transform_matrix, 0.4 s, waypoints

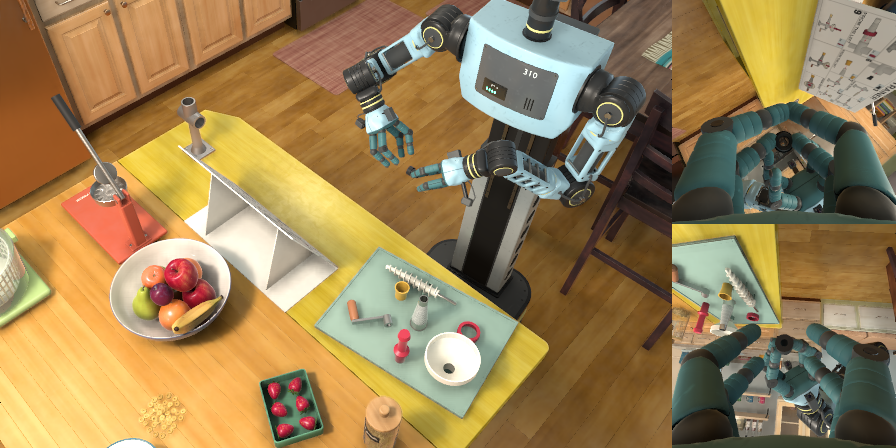R 357 -162 233, 14 70 -70, -99 11 -9, 40, tips 19 -28 131, 19 28 131, -19 28 131, -19 -28 131. L 373 -81 206, 32 -75 -58, 82 -9 57, 0, tips 19 7 126, 19 -2 122, -19 -14 130, -19 13 130. Base. Camera 1363 417 1360, -50 -39 -77, -62 78 1
right matrix: -0.017 -0.990 0.142 0.357 -0.709 0.113 0.696 -0.162 -0.705 -0.089 -0.704 0.233; gripper: 0.040; thumb: 0.019 -0.028 0.131; index: 0.019 0.028 0.131; middle: -0.019 0.028 0.131; ring: -0.019 -0.028 0.131
left matrix: 0.480 0.816 0.322 0.373 0.660 -0.094 -0.745 -0.081 -0.578 0.571 -0.584 0.206; gripper: 0.000; thumb: 0.019 0.007 0.126; index: 0.019 -0.002 0.122; middle: -0.019 -0.014 0.130; ring: -0.019 0.013 0.130
base: 0.000 0.000 0.000

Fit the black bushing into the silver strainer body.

right matrix: -0.018 -0.990 0.142 0.357 -0.709 0.113 0.696 -0.163 -0.705 -0.089 -0.704 0.233; gripper: 0.041; middle: -0.019 0.029 0.131; ring: -0.019 -0.029 0.131
left matrix: 0.481 0.815 0.323 0.374 0.660 -0.094 -0.745 -0.081 -0.578 0.571 -0.583 0.206; gripper: 0.008; thumb: 0.019 0.016 0.130; index: 0.019 -0.014 0.127; middle: -0.019 -0.007 0.127; ring: -0.019 0.007 0.127
base: 0.002 -0.010 0.000
